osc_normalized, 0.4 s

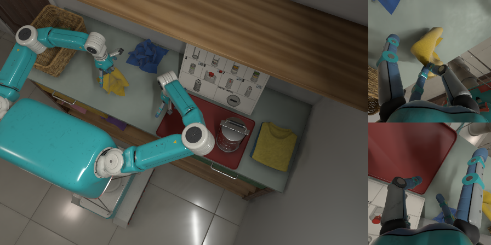R 411 -310 154, 1 0 -100, 34 94 0, 44, tips 0 -29 123, 92 0 112, 0 29 124, -93 0 111. L 431 25 183, -1 -1 -100, 8 -100 1, 0, tips 0 1 123, 75 0 122, 0 -9 128, -83 0 119. Base. Camera -44 -583 1330, 31 14 -94, 40 -92 0

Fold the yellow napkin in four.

[-0.002, 0.008, 0.000, 0.004, 0.011, -0.025, 0.45, 0.000, 0.035, -0.002, 0.007, 0.000, -0.002, 0.000, -0.036, 0.000, 0.000, 0.000, 0.000, -0.005, 0.000, 0.012, 0.000, 0.001, 0.020, 1.00, 0.000, 0.000, 0.000, 0.000, 0.000, 0.000, 0.000, 0.000, 0.000, 0.000, 0.000, 0.000, 0.000, 0.000, 0.000]
